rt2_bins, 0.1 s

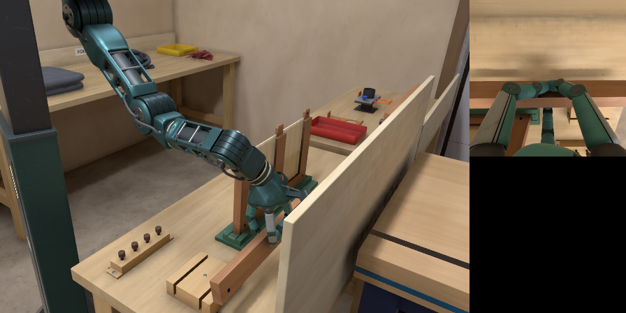R 256 -591 885, 6 -18 -98, -98 17 -10, 11, tips 0 -6 146, 4 3 151, -26 15 153. Base. Camera -242 -1106 1422, 54 73 -43, 81 -58 3

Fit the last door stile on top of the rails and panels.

0 128 128 135 128 128 128 220 128 128 128 128 128 128 128 128 128 128 128 128
